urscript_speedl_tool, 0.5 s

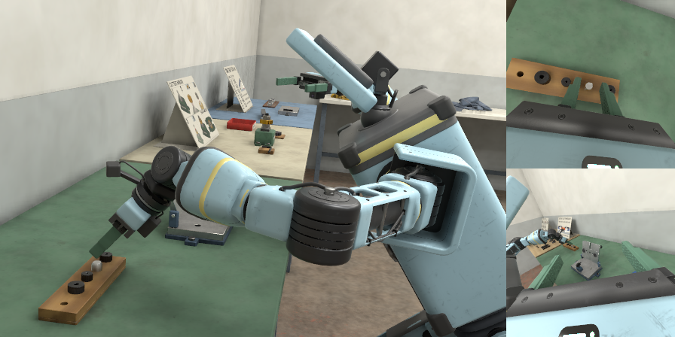R 128 129 1666, -77 7 -63, -63 -4 77, 110. L -244 403 1020, -64 77 8, 12 0 99, 36. Base. Camera 473, 2 22 97, 100 -9 0

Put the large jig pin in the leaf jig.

speedl(in_tool([0.000, 0.000, 0.000, 0.00, 0.00, 0.00]), a=5) # right
rq_move(0) # right
speedl(in_tool([-0.021, -0.001, 0.050, -0.01, 0.00, 0.01]), a=5) # left
rq_move(172) # left
set_base([0.000, 0.000, 0.000])
